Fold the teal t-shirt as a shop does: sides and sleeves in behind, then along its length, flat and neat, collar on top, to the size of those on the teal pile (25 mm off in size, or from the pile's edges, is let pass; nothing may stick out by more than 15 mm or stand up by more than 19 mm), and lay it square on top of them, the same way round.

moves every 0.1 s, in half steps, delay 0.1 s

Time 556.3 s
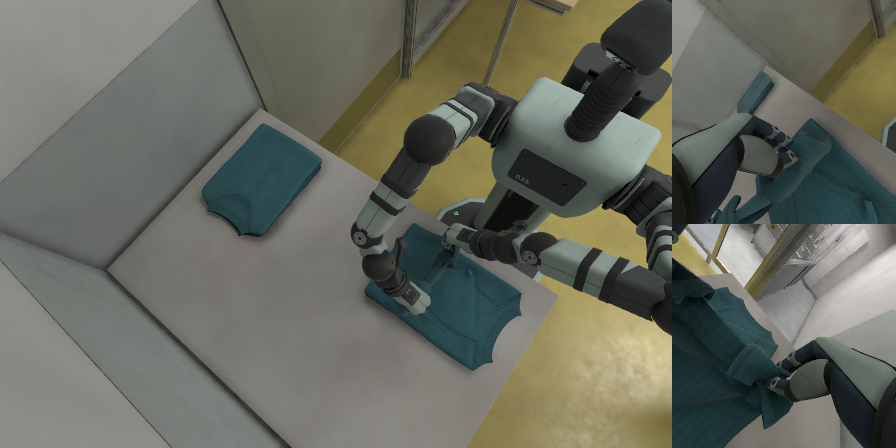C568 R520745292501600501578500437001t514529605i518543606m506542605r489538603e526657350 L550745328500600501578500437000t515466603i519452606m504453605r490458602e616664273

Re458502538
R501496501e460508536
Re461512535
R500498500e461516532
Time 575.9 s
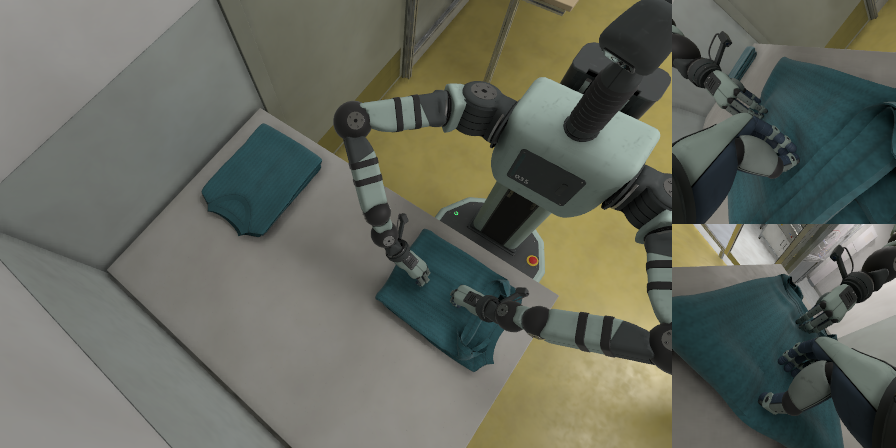C568 R525782322500600500578500437044t513511604i518567605m503567605r489568602e489690388 L557781298500600500577500437002t513468604i517454605m503453605r489459602e626690260

R500502500
R501502501
R503502500
R503502500
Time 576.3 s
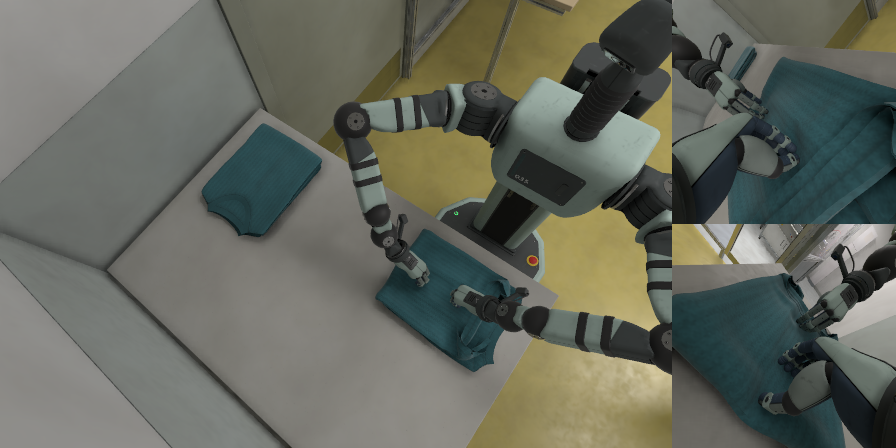C568 R525783322500600500578500437044t513511604i518567605m503567605r489568602e489691387 L557781298500600500577500437002t513468604i517454605m503453605r489459602e626690260

Rm501501500
R501500501
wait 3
Rm500501501 L511500494501500501500
R501502501i500501501 L518502487
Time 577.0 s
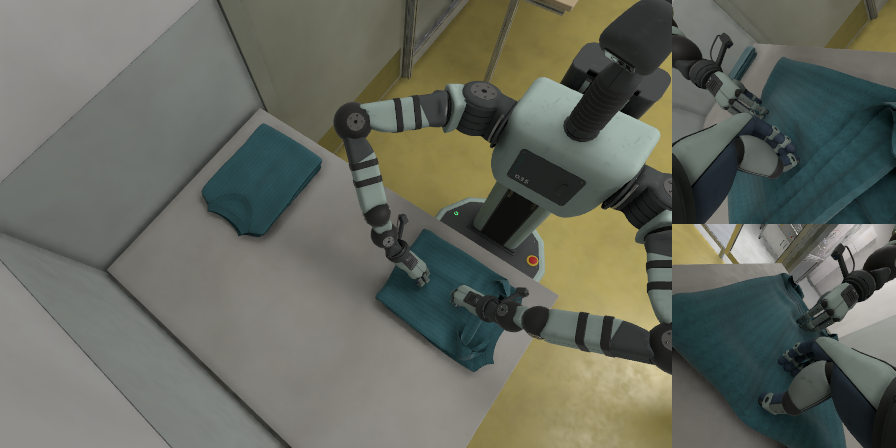C568 R525783321500600500578500437044t513511604i518567605m504567605r489568602e489691387 L557781297500600500577500437002t513468604i517454605m503453605r489459602e626690260

L520502485
L520500485501500499500t500501501
Rm499501500 L520500485
L520500485
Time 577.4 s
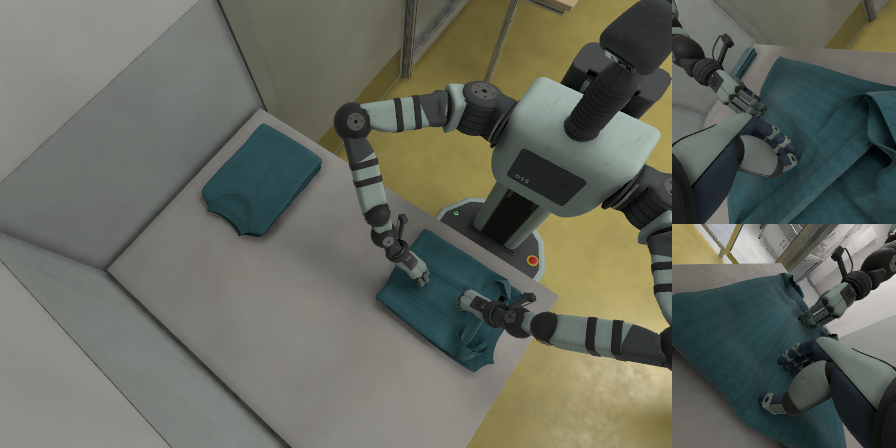C568 R525783322500600500578500437044t513511604i518568606m504568606r489568602e489691387 L561782294500600501577501437002t513468604i517454605m503453605r489459602e630690259

L520500485
Ri500500499 L520500485i500501500
L518500487
L518498487e520506497
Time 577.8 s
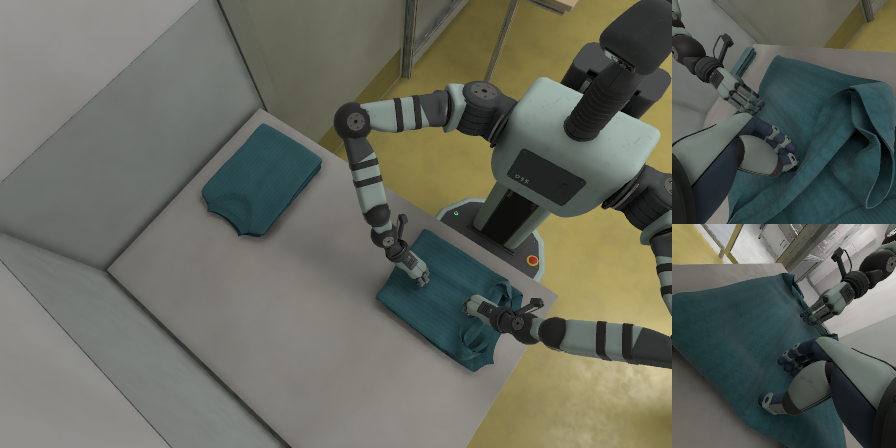C568 R525783322500600500578500437044t513511604i518567605m503568605r489568602e489691387 L565782291500600501577501437002t512468605i517454605m503453605r489459602e634690258

L521498487t500499500
L521500487
L518500487r500501500
R501502501m501500500 L518498487
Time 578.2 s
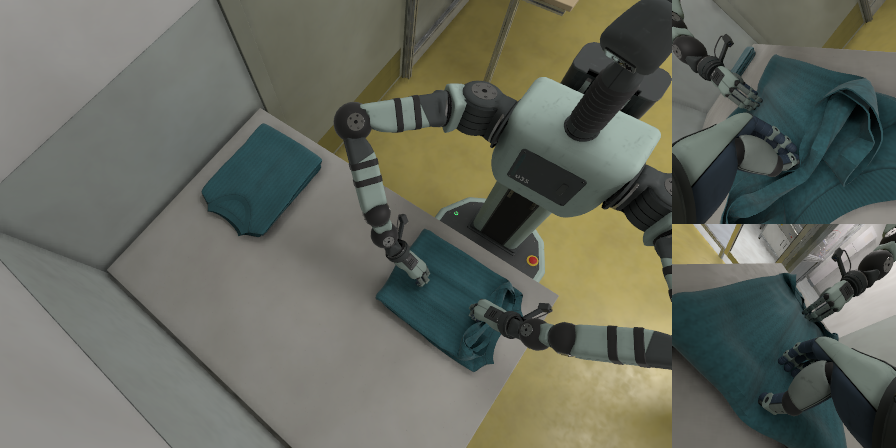C568 R525783321500600500578500437044t513511604i518568605m503568605r489568602e489691387 L569782288500600501578501437001t513468605i517455605m503453605r489459602e639690257

L518498487
L518500487
L518500487t500502500i500498500m500499500r500493500
Rm500501500 L520500485t500504500i500497500m500498500r500492500
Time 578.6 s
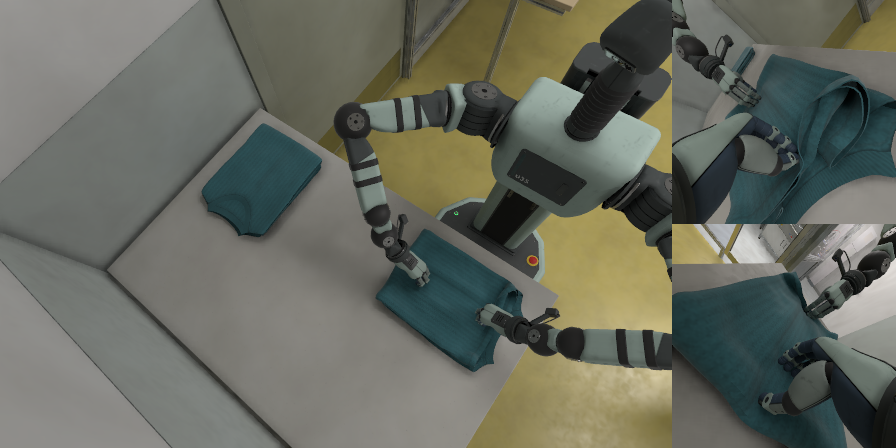C568 R525783321500600500578500437044t513511604i518568605m504567605r489568602e489691387 L573782285500600501577500437001t512467604i517455605m503453605r489460602e643689257

L515498490t500503500r500492500
R501502501i500501501 Lm500499500
L503500500
L501500501
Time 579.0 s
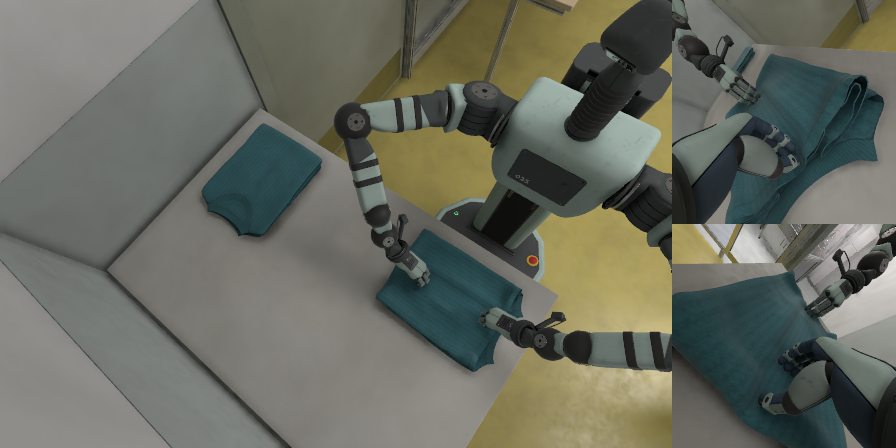C568 R525783321500600500578500437044t513511604i518568606m504568605r489568602e489691387 L575782283500600501577500437006t512470604i517452605m503451605r489451602e646689257

hold
hold
R501486501 L506486497t500501500i500498500m500499500r500499500
R501468501m499501500 L508476494t500502500m500498500r500498500
R501462501499500501500 L511472494499500501500t500505500i500494500m500495500r500495500
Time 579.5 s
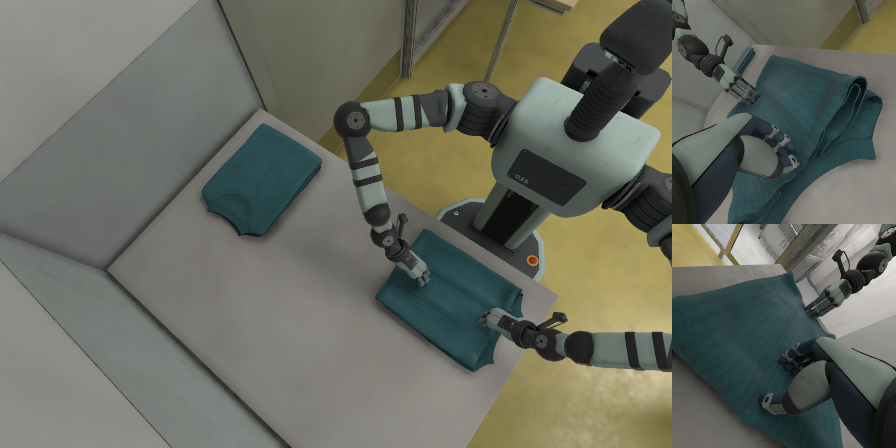C568 R525781321500600500578500437045t513511604i518568606m504568605r489568602e489690388 L575780282500600501577500437007t512471604i517451605m503451605r489450602e646688257

R501462501 L513472493t500502500i500498500m500498500r500499500
R501464501500502500500i500500499m500499500 L510474493499498499500t500504500i500496500m500496500r500496500
R499468501501504501500t500499500m501500500r500501500 L510474493t500502500i500499500m500499500r500499500
R496470501501508501500 L508472491499496499500t500505500i500495500m500495500r500495500
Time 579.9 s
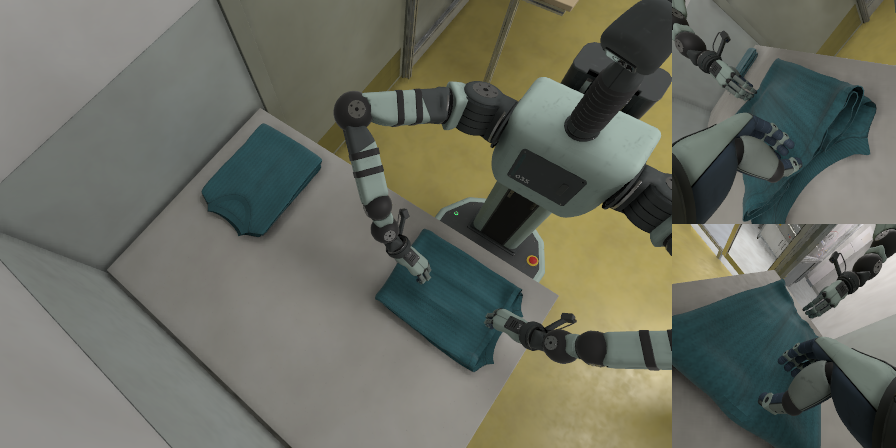C568 R525773321500600500577500436045t513511604i518568605m503568605r489568602e490686391 L578774280500600500578500437015t512474604i517447605m503447605r489447602e650684258

R497468500501514501500t500498500i500502500m500502500r500502500 L508472489497494497500t500501500i500499500m500499500r500499500
R496468501503520503500m500502500r500502500 L507472490496492496500t501504500i500496500m500496500r500496500
R492470500504524504500 L507470487496488496500t501502500i500499500m500499500r500498500
R490470499504528504500t500497500i500502500m500502500r500503500 L505468486497486494500t500505500i500495500m500495500r500495500
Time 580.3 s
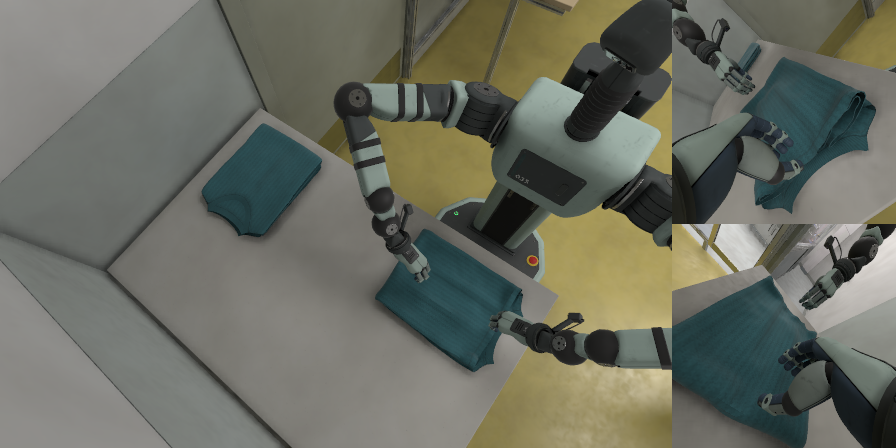C568 R523767321498600502568503427048t513509604i518570605m503570605r489570602e491682394 L579768278502600498581497442022t512478604i517444605m503443605r489443602e654680260

R490468499504532504500t500499500i500501500m500501500r500502500 L504468484497486494500t500501500i500499500m500499500r500499500
R490470499507534504500t500496500i500504500m500503500r500504500 L501468484497484494500t500504500i500496500m500496500r500496500
R489470497507534504500t500499500i500501500m500501500r500501500e504488501 L500468486497482494500t500501500i500499500m500499500r500499500
R489468497506534503500t500496500i500504500m500504500r500503500e504486504 L500468486497482494500t500505500i500495500m500495500r500495500
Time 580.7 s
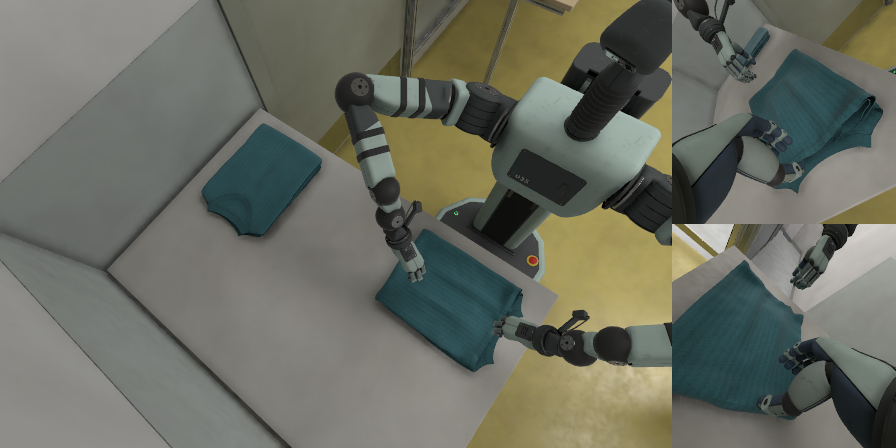C568 R521760321496600507549509413053t513507604i518572605m503572605r489573602e492678397 L580761274507600496587492452028t513481604i517440605m503440605r489440603e657676261

R487468499506532503500t500499500i500501500m500501500r500501500 L497468486497482494500t500501500i500499500m500499500r500499500
R489468497506532503500t500497500i500503500m500504500r500503500 L497468489497484494500t500504500i500496500m500496500r500496500
R487470496506532503500t500499500i500501500m500501500r500501500 L497470489497484497500t500501500i500499500m500499500r500499500
R486472497506532500500t500497500i500503500m500503500r500503500 L497470489499482496500t500505500i500496500m500496500r500496500e501490504
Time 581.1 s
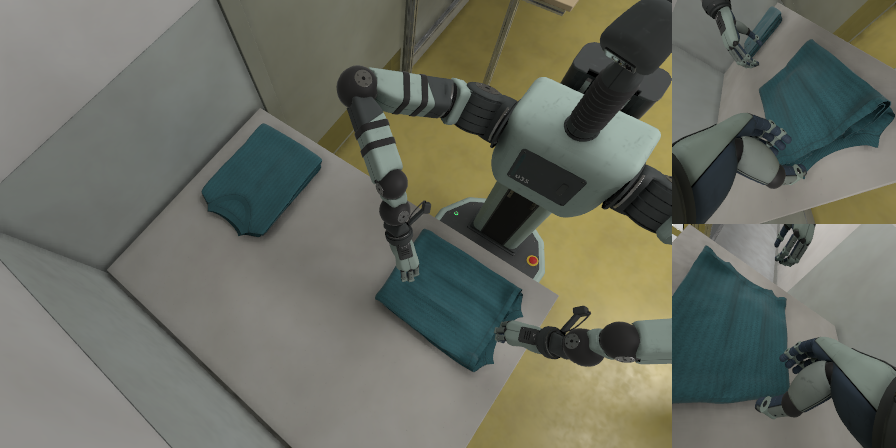C568 R518753320496599513525513404058t513504604i518575605m503575605r489575602e493674397 L579754271511599496593488464035t512484604i517437605m503437605r489436603e657672263

R487472499506532500500t500499500i500501500m500501500r500501500 L497470489499480496500t500502500i500499500m500499500r500499500
R487472496506532500500t500497500i500503500m500503500r500503500 L496472487499480496500t500505500i500496500m500496500r500496500
R487474496506530500500t500499500i500501500m500501500r500501500 L496472490499482496500t500501500i500499500m500499500r500499500
R486474497506530500500t500497500i500502500m500502500r500503500 L496474490499482496500t500504500i500496500m500496500r500496500
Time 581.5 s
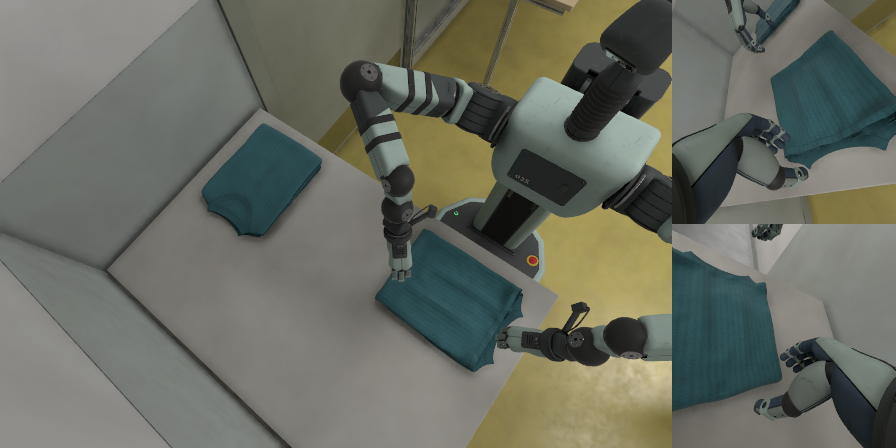C568 R514747319500598518500518402062t513502604i518577605m503577605r489577602e495668396 L578748268515599497596485478041t512488604i517434605m503434605r489433603e658669264

R487478499506528500500t500499500m500501500r500501500 L496476490499482496500t500501500i500499500m500499500r500499500
R489478497504526501500t500498500i500502500m500502500r500502500 L496476490499484496500t500504500i500496500m500496500r500496500
R489480497503526500500i500501500m500501500 L496480493500484497500t500501500i500499500m500499500r500499500
R489482497504526499500t500498500i500502500m500502500 L497480492499484499500t500504500i500496500m500496500r500496500
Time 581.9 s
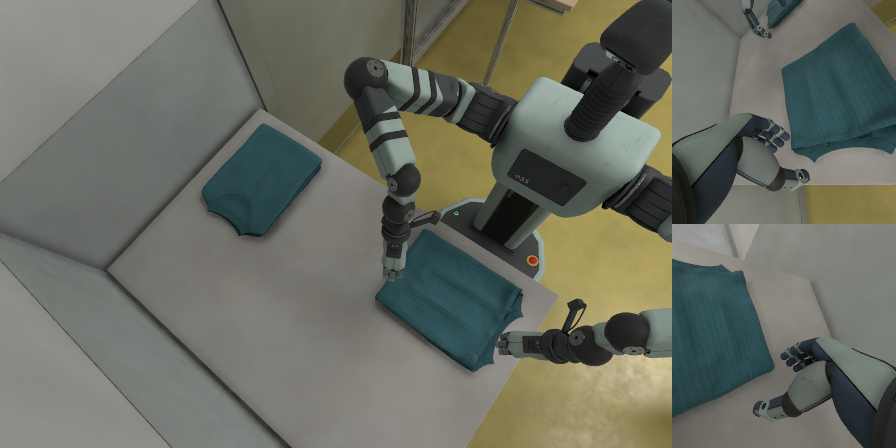C568 R511743319504598521480521404065t513500604i518579605m503579605r489579602e498664393 L577743266518598498598482491047t512490604i518431605m503431605r489430603e656665266

R489484497504524499500t500499500i500501500m500501500 L494480492499484499500t500501500i500499500m500499500r500499500
R490486499504522499500t500499500i500501500m500501500r500501500 L496484493500486497500t500504500i500496500m500496500r500496500
R490486499503522500500t500499500m500501500 L496486493500486497500t501501500i500499500m500499500r500499500
R490486499503520500500i500501500r500501500 L494484494500486497500t501505500i500496500m500496500r500496500
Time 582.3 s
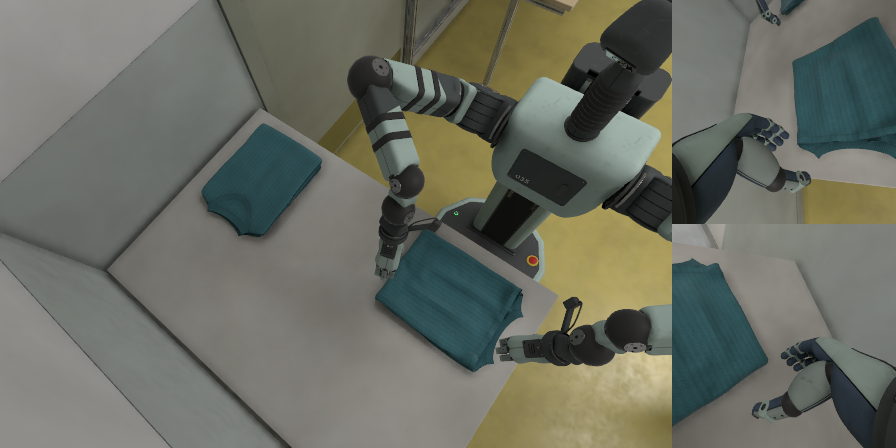C568 R509739318509597523463525411068t513499604i518580605m503580605r489580602e500661391 L576739264520598501598480503053t512493604i518428605m503428605r489427603e655663267

R490488499503518497500 L496486496499488499500t500507500i500493500m500493500r500493500
R494492500501512499500 L499492499499492499500t500508500i500492500m500492500r500492500
L500496500
hold
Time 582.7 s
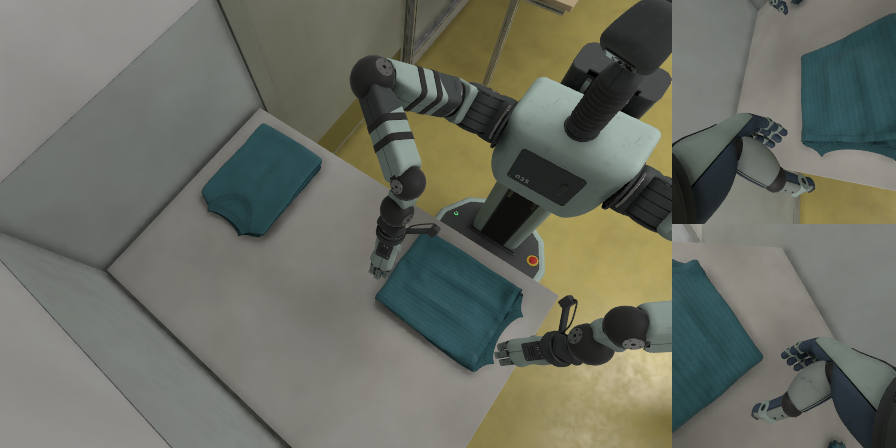C568 R507737317513597523453526416070t513498604i518581605m503580605r489581602e501659389 L575737263521598502597479510067t512500605i518421605m503421605r489420603e653661268

hold
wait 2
R501500504
hold
hold
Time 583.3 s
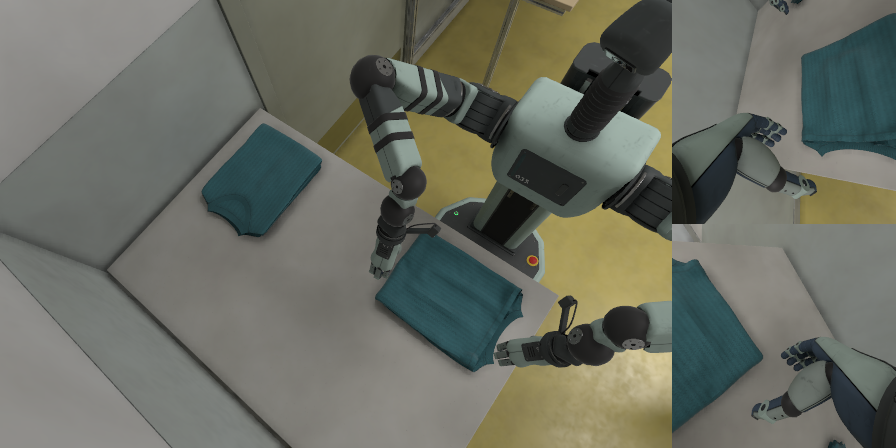C568 R507738318512597523453526416070t513498604i518581605m503580605r489581602e501659389 L575737262521598502597479510070t513502604i518420605m503419605r489419603e653661268

hold
L500506508500498503500
L497512514500494503500
L496516518499492504500
L493518521500492506500
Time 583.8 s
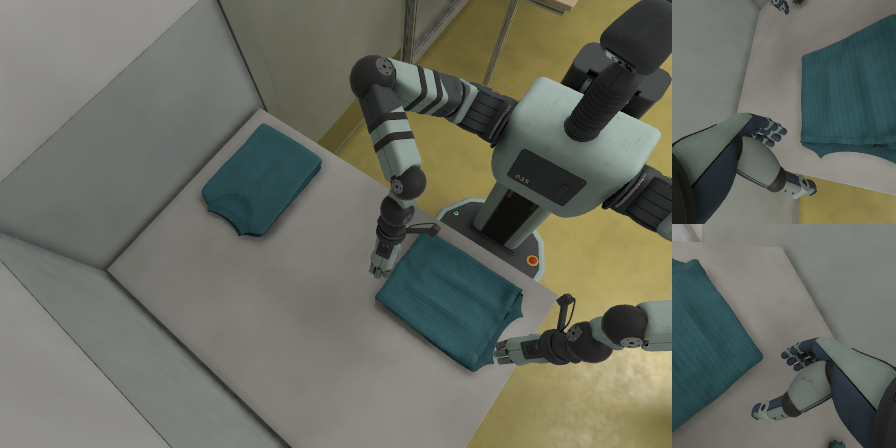C568 R507737318512597523453526416070t513498604i518581605m503580605r489581602e501659390 L574739264520598502597480512070t513502604i518420605m503419605r489419603e653661268

L492522523500490506500
L492526526499490507500
L491532530499488507500
L489536531499486507500
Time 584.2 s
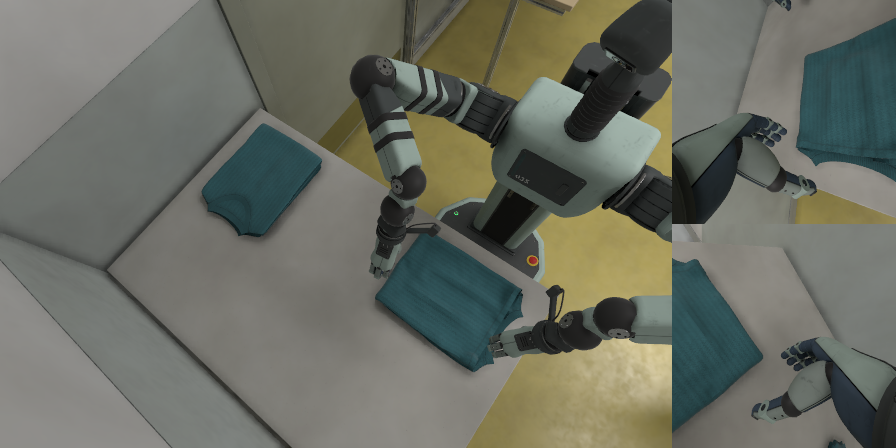C568 R507737318512597523453526416070t513498604i518581605m503580605r489581602e501659390 L572744269515599503597484519070t513502604i518420605m503419605r489419603e652663267

L488540536499486507500
L489544537497486509500e462524488
L489548537497486509500
L489550537497484509500
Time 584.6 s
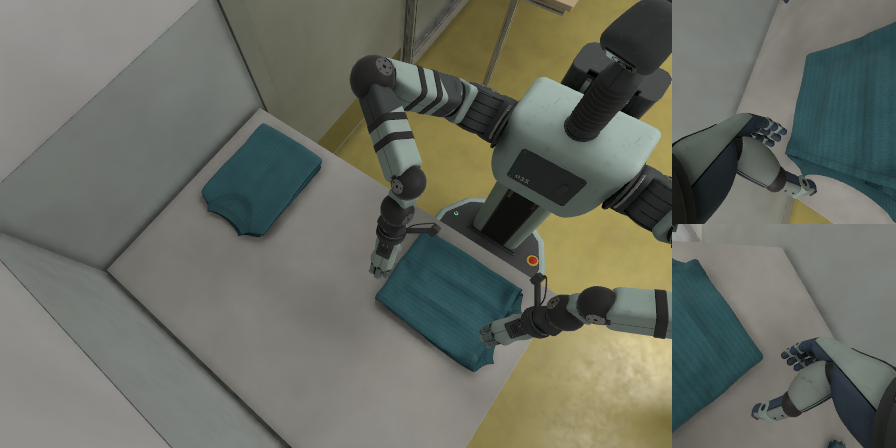C568 R507737318512597523453526416070t513498604i518581605m503580605r489581602e501659389 L569753276510599503595490530070t513502604i518420605m503419605r489419603e645666265

L489550537496484507500
L489548537496486507500
L491546536496486507500
L492544531497486506500
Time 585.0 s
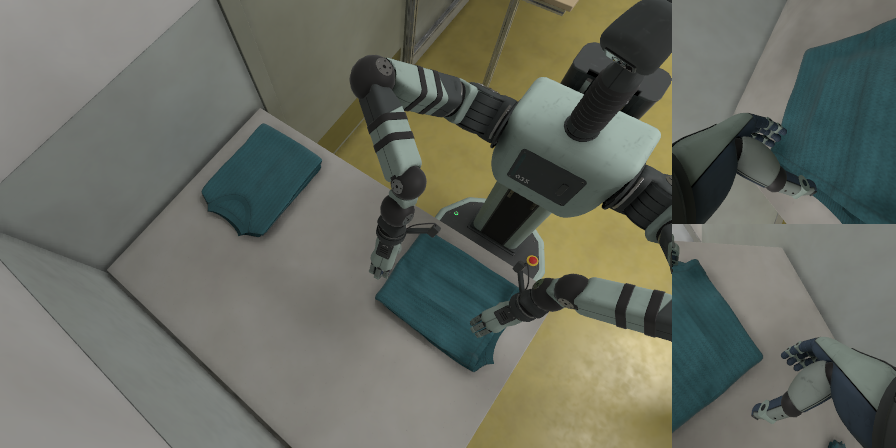C568 R507738318512597523453526416070t513498604i518581605m503580605r489581602e501659389 L566764284504600502591496541070t513502604i518420605m503419605r489419603e632671264

L495540526499490504500
L496538518499494504500
L499536510
L499534504e487536493
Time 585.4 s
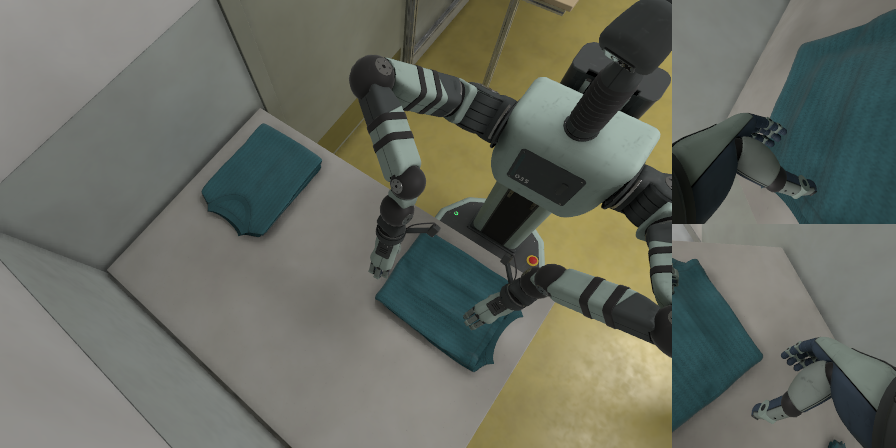C568 R507738318512597523453526416070t513498604i518581605m503580605r489581602e501659389 L565773289500600500588500548070t513502604i518420605m503419605r489419603e620677265

L500530503e494536492
L501526501
L501516501
hold
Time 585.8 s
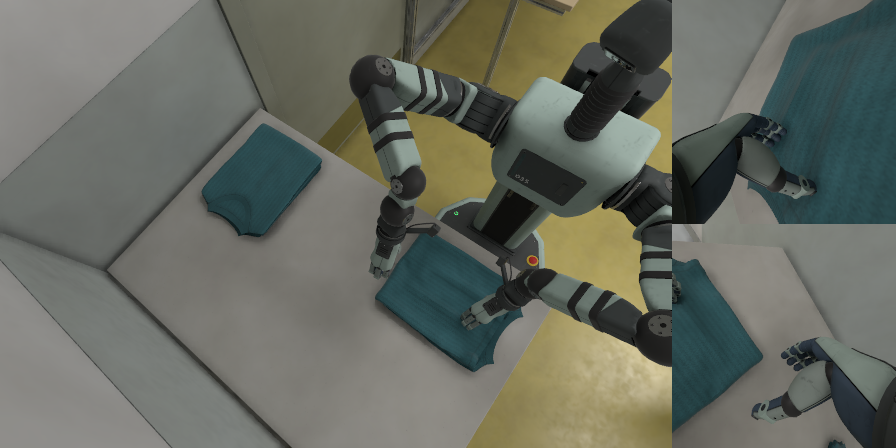C568 R507738318512597523453526416070t513498604i518581605m503580605r489581602e501659389 L564781289500600500588500548070t513502604i518420605m503419605r489419603e618684263

hold
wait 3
L501502501
L501504501
L501504501i500499500
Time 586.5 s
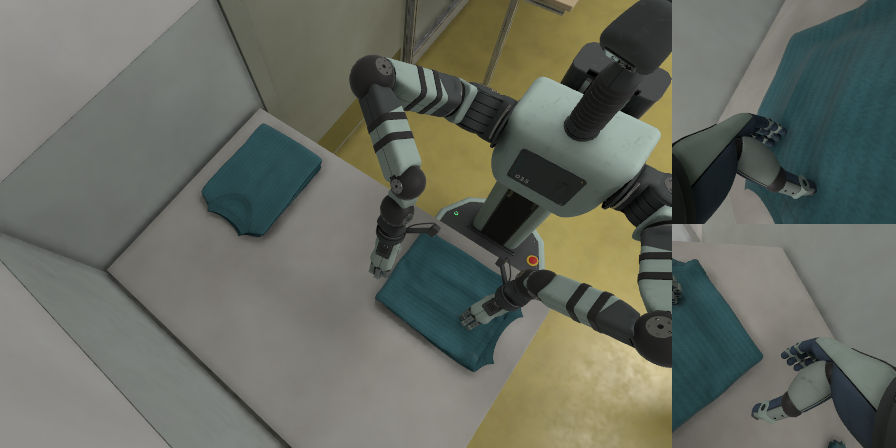C568 R507738318512597523453526416070t513498604i518581605m503580605r489581602e501659390 L564781289500600500588500548070t513502604i518419605m503419605r489419603e618684263

L503504500
hold
L501502501
L501502501
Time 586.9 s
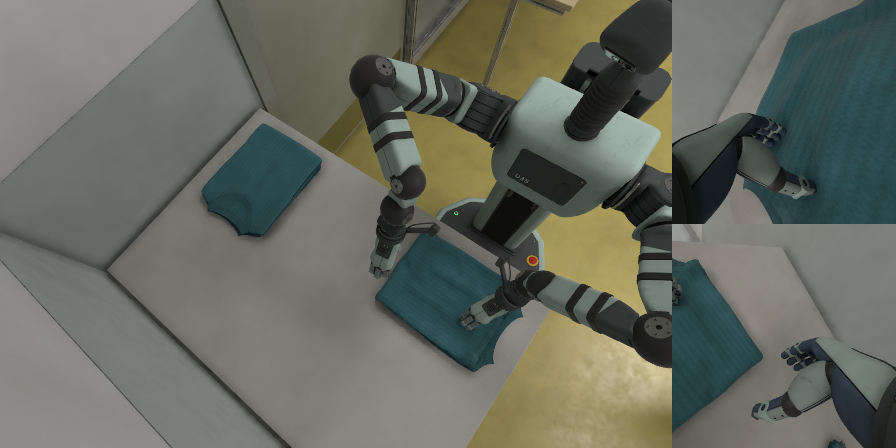C568 R507737318512597523453526416070t513498604i518581605m503580605r489581602e501659389 L564782289499600500588500548071t513502604i518419605m503419605r489419603e618685263

hold
L501504501
Li500501500m501500500
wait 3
L504502499
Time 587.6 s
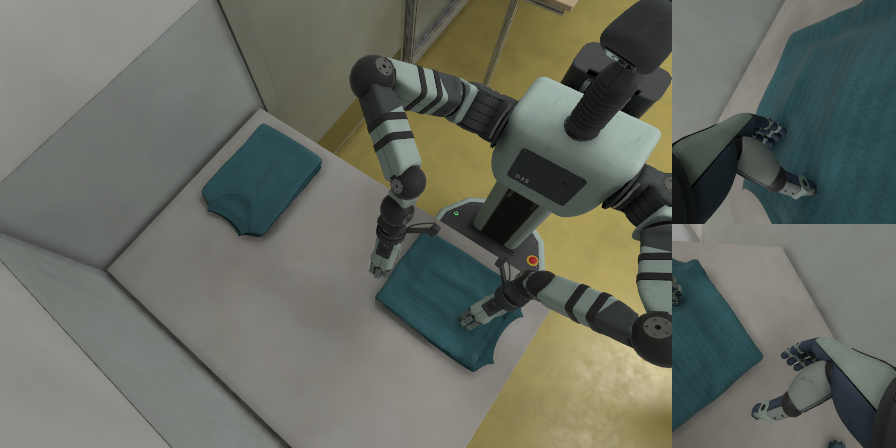C568 R507738318512597523453526416070t513498604i518581605m503580605r489581602e501659389 L564782289499600500588501548071t513502604i518419605m504419605r489419603e617685263

L507502498m500500501
L511504494
L515504490
L518502490
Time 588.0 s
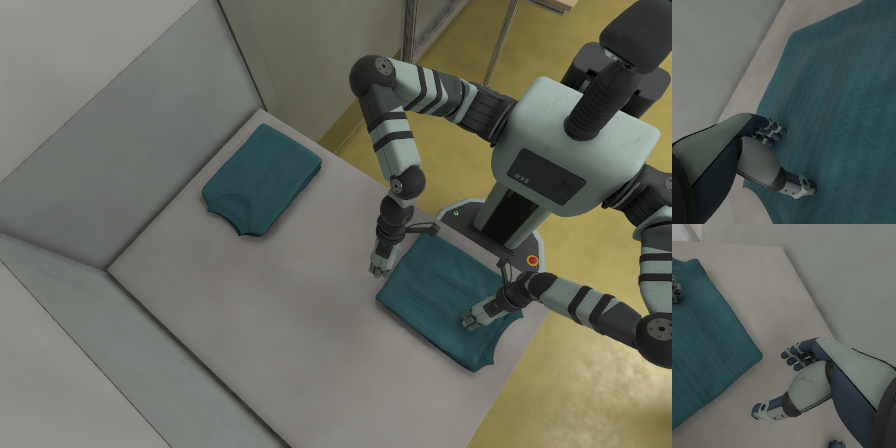C568 R507738318512597523453526416070t513498604i518581605m503580605r489581602e501659389 L565782288499600500588501548071t513502604i518419605m504419605r489419603e619686263

L518504490t499500500m499501500
L518504490
L515504493
L510504496i499501500m499501500
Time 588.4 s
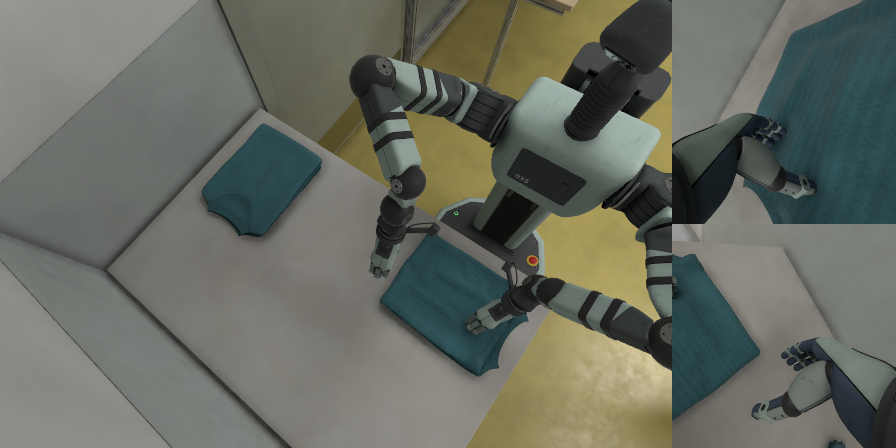C568 R507738318512597523453526416070t513498604i518581605m503580605r489581602e501659389 L568782286499600500588501548071t513502605i518419605m504418605r489419603e624685261

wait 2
Lt498500500
L506504500m499502501
L508504497
L513504493i500500501
